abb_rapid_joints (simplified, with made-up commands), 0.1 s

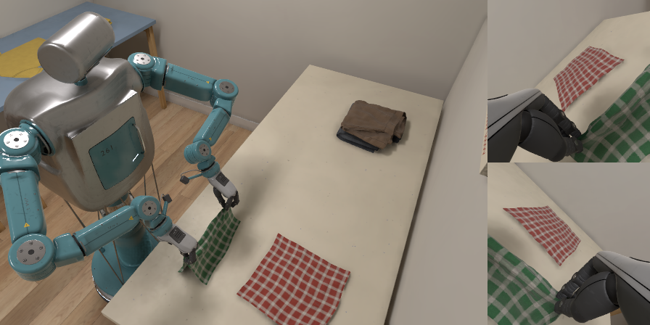R joints 74 40 -87 114 30 -76 79, 507 -138 890, 4 0 -100, 100 2 4, 0, tips 16 37 125, 22 50 126, 3 46 123. L joints 77 31 -92 110 30 -81 88, 503 88 888, 4 0 -100, -100 -2 -4, 0, tips 15 -36 125, 21 -50 125, 4 -50 125. Torso joints 310. Base. Camera 927 -536 1852, -35 61 -71, 87 50 0
T_ROB_R: MoveAbsJ [73.8,40.2,-87.4,113.7,30.3,-75.9,79.3], v10, fine, tool0;
T_ROB_R: g_MoveTo 0.0;
T_ROB_R: Set_thumb [15.9,37.4,125.0];
T_ROB_R: Set_index [21.7,49.8,125.5];
T_ROB_R: Set_middle [2.8,45.6,123.2];
T_ROB_L: MoveAbsJ [77.4,30.6,-92.4,110.4,30.4,-80.8,87.6], v10, fine, tool0;
T_ROB_L: g_MoveTo 0.0;
T_ROB_L: Set_thumb [14.5,-35.8,125.0];
T_ROB_L: Set_index [21.0,-49.6,125.4];
T_ROB_L: Set_middle [3.6,-49.5,124.7];
Set_torso [310.5];
Set_base [0.0,0.0,0.0];

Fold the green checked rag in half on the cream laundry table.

T_ROB_R: MoveAbsJ [75.9,42.5,-87.3,115.2,32.2,-75.7,78.9], v150, fine, tool0;
T_ROB_R: Set_thumb [19.1,71.5,108.5];
T_ROB_R: Set_index [18.2,27.4,114.3];
T_ROB_R: Set_middle [4.7,39.3,119.3];
T_ROB_L: MoveAbsJ [79.1,29.0,-91.5,110.2,32.0,-82.3,86.9], v150, fine, tool0;
T_ROB_L: Set_thumb [18.7,-70.1,108.4];
T_ROB_L: Set_index [18.6,-27.7,114.4];
T_ROB_L: Set_middle [4.5,-39.9,119.0];
Set_base [0.0,0.2,0.0];
